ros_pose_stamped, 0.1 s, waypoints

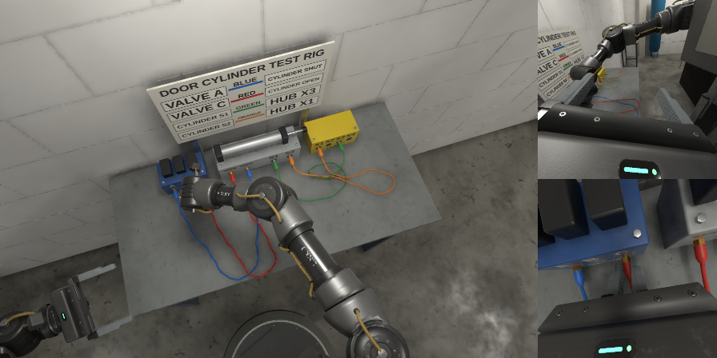R 717 -205 909, 47 -18 -86, -36 -93 0, 13. L 485 95 1243, -27 -96 -10, -91 28 -31, 110. Base. Camera 248 -160 2052, 28 -20 -94, -62 -79 -1
right_pose: {position: {x: 0.7171, y: -0.2046, z: 0.9089}, orientation: {x: 0.949, y: -0.178, z: 0.257, w: 0.048}}
right_gripper: {position: 0.0134}
left_pose: {position: {x: 0.4850, y: 0.0947, z: 1.2431}, orientation: {x: 0.352, y: -0.654, z: 0.483, w: 0.463}}
left_gripper: {position: 0.1100}
base: {forward: 0.0000, left: 0.0000, turn_left: 0.000}

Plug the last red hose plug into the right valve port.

right_pose: {position: {x: 0.7237, y: -0.2073, z: 0.9084}, orientation: {x: 0.948, y: -0.173, z: 0.262, w: 0.046}}
right_gripper: {position: 0.0004}
left_pose: {position: {x: 0.4876, y: 0.0938, z: 1.2421}, orientation: {x: 0.353, y: -0.653, z: 0.483, w: 0.464}}
base: {forward: -0.0005, left: 0.0000, turn_left: 0.000}
